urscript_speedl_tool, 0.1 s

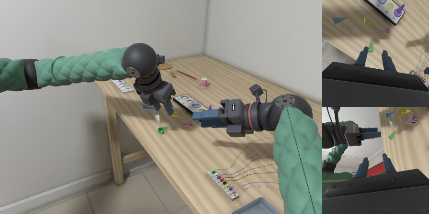R 107 346 549, -81 36 47, 56 72 40, 41. L 7 380 670, 29 88 37, 79 0 -61, 40. Camera 482, 0 49 87, 100 0 0

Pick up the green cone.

speedl(in_tool([0.001, 0.002, -0.004, 0.00, 0.00, 0.00]), a=5) # right
rq_move(161) # right
speedl(in_tool([-0.080, -0.024, 0.087, 0.14, 0.00, -0.21]), a=5) # left
rq_move(162) # left
